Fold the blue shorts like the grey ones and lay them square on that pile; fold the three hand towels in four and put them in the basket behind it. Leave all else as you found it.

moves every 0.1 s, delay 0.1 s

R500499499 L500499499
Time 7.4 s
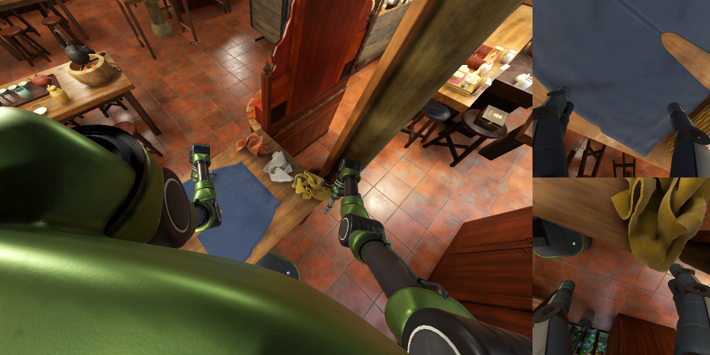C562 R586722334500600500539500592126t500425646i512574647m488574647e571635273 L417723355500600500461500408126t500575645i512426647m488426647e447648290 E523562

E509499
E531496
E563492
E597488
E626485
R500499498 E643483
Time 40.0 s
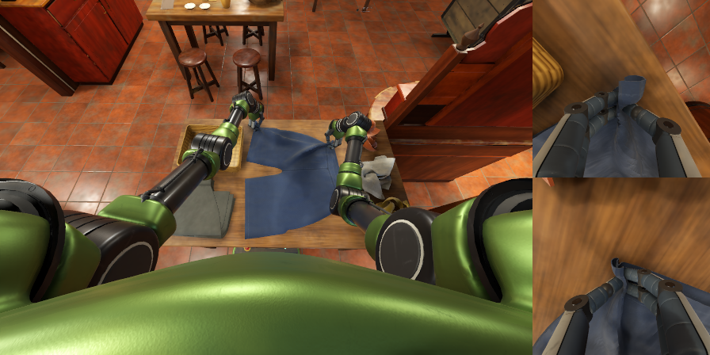C566 R585694386501600499551499414000t500495645i512511646m488511646e569640288 L487694413499600500570501572000t500507645i512493646m488494646e460612320 E500566

L499503497
R499503499
L499502497
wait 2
L499503498
R500502498
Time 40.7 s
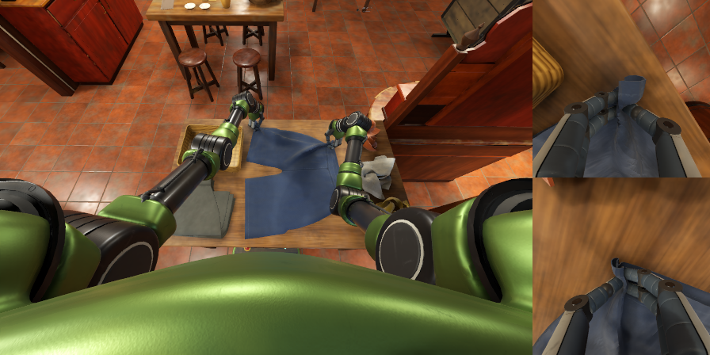C566 R585694386501600499551499414000t500495645i512511646m488511646e569640288 L487694413499600500570500572000t500507644i512493646m488494646e460612320 E500566

hold
hold
R499503499 L499502497
hold
hold
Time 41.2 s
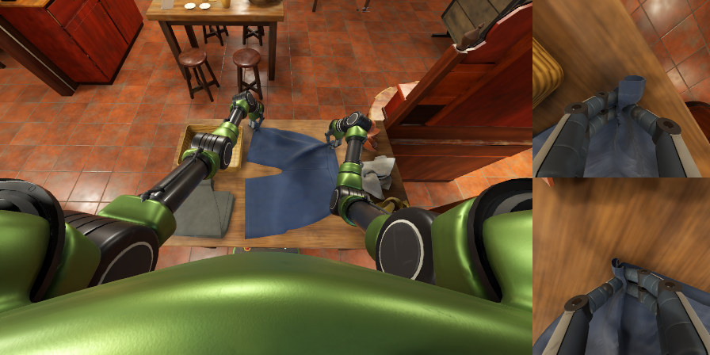C566 R585694386501600499551499414000t500495645i512511646m488511646e569640288 L487694413499600500570501572000t500507644i512493646m488494646e460611320 E500566

hold
R499502499 L499501497
R499499498 L499496496
R499494497 L499488495499501499500
R499487496501500501500 L499475492500502499500
R500480494 L499464490500502499500
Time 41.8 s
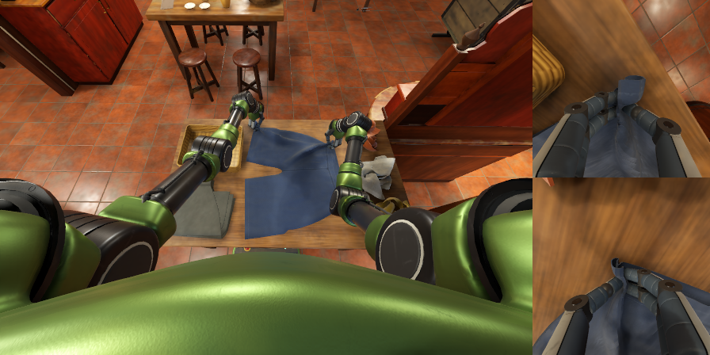C566 R584694385501600499551499414000t500495645i512511646m488511646e569640287 L487694412499600500570501572000t500507644i512493646m488494646e460614318 E500566

R500476491 L499459483500503500500
R500476488 L499459478500504500500
R499479485 L499463474500505500500
R499480484 L499465472500505500500
R499481483 L499468469499505500500
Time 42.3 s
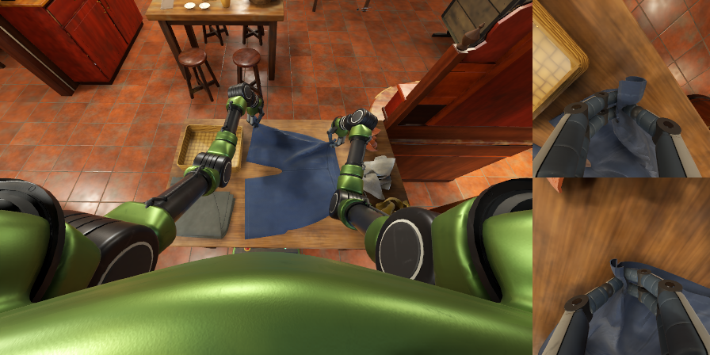C566 R584686382500600500551500414000t500495645i512511646m488511646e568641284 L487679406500600500573500568000t500507644i512493646m488494646e458624309 E500566

R500482482 L499469467499506500500
R500484480 L500472464499507500500
R500484480 L500474463500507500500
R499486479 L500476461500507500500
R499487478 L500478461499507500500
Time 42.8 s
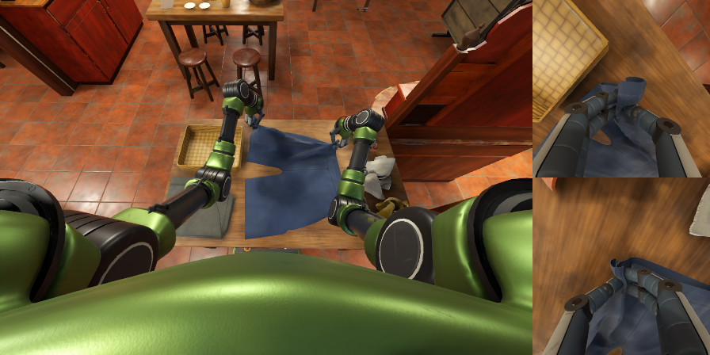C566 R585678374500600500551500414000t500495645i512511646m488511646e567644278 L487665391500600500579500561000t500507644i512493646m488494646e456634298 E500566

R499488477 L500480460499507500500
R499489477 L500482459499508500500
R500490477 L500484458499508500500
R499491476 L499485457499508500500
R499491476 L499486457499508500500
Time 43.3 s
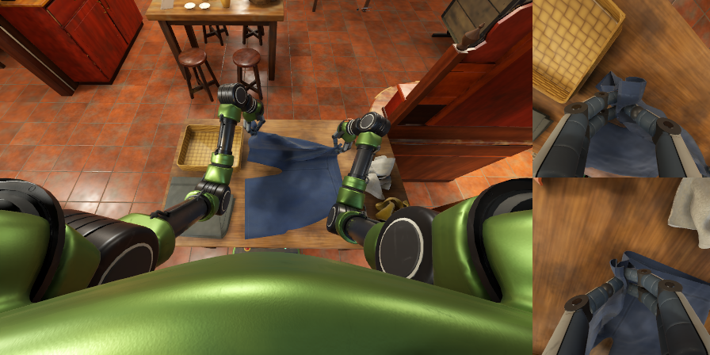C566 R584674366500600500551500414000t500495645i512511646m488511646e566646273 L488658377500600500585500553000t500507644i512493646m488494646e456638290 E500566

R499492476 L499487457500508500500
R500493476 L500489456500508500500
R500494475 L500492456500508500500
R500494476 L500493455499509500500
R499495475 L500494455499509500500
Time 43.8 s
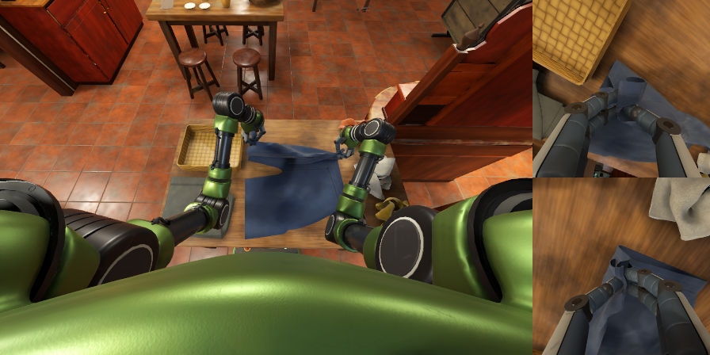C566 R585671356500600500551500414000t500495645i512511646m488511646e565648267 L488653359500600500590500543000t500507644i512493646m488494646e454644280 E500566

R499496476 L500495455499509500500
R499498475 L499497455499508500500
R500498475 L499498455499508500500
R499499475 L500500455499508500500
R499499475 L500501455500509500500
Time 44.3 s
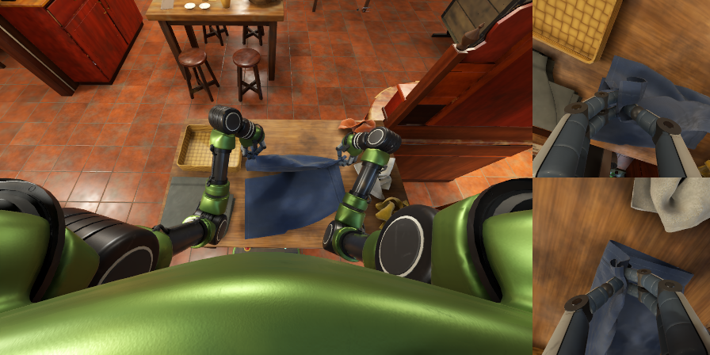C566 R585670346500600500551500414000t500495645i512511646m488511646e562650258 L488652339500600500595500531000t500507644i512493646m488494646e452648267 E500566

R499500475 L500503455500509500500
R500501475 L500504455500509500500
R500502475 L500506455499508500500
R500503475 L499507456499508500500
R500503476 L499509456499508500500
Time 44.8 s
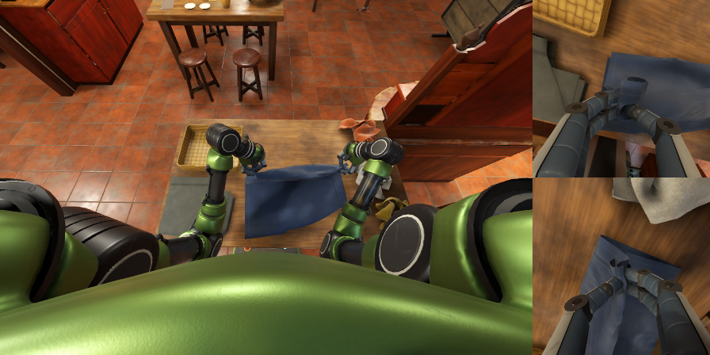C566 R584671336500600500551500414000t500495645i512511646m488511646e558651250 L488654321500600500598500519000t500507644i512493646m488494646e448651252 E500566

R499505476 L499511457500508500500
R499506477 L500513457500508499500
R500507477 L500515458500508499500
R500508477 L500517459499508500500
R500510478 L500520460499507500500
